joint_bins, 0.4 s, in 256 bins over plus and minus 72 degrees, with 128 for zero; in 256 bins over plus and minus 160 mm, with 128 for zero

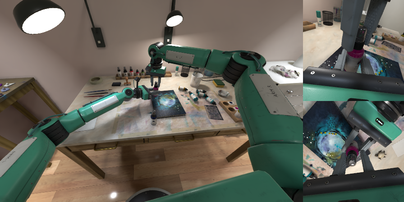R joints 104 27 -99 76 -78 90 77, 696 -155 140, 1 0 -100, 49 87 0, 34. L joints 70 16 -79 79 120 -17 130, 697 -166 92, 27 -95 -17, -96 -28 2, 32. Torso joints 478. Base. Camera 139 -17 497, 74 -15 -66, -20 -98 0

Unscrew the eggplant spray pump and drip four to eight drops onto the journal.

128 128 128 128 128 128 128 0 128 128 128 128 128 128 128 52 128 128 128 128
